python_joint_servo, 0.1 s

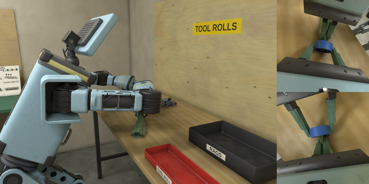R joints 116 19 -92 99 78 -67 19, 513 34 31, 16 33 -93, 89 -45 0, 4. L joints 113 32 -94 76 136 -70 -86, 529 67 37, -36 -68 -64, -89 46 0, 57. Torso joints 343. Base. Camera 11 -1136 501, 37 90 -24, 92 -39 -2
right.servo_j([2.020, 0.329, -1.599, 1.727, 1.353, -1.170, 0.327])
right.gripper.move(0.004)
left.servo_j([1.966, 0.556, -1.639, 1.334, 2.371, -1.223, -1.507])
left.gripper.move(0.057)
torso.move(0.343)
base.move(0.000, 0.000, 0.000)

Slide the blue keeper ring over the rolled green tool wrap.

right.servo_j([2.013, 0.340, -1.596, 1.736, 1.346, -1.155, 0.327])
left.servo_j([1.968, 0.556, -1.642, 1.349, 2.358, -1.208, -1.497])
left.gripper.move(0.051)
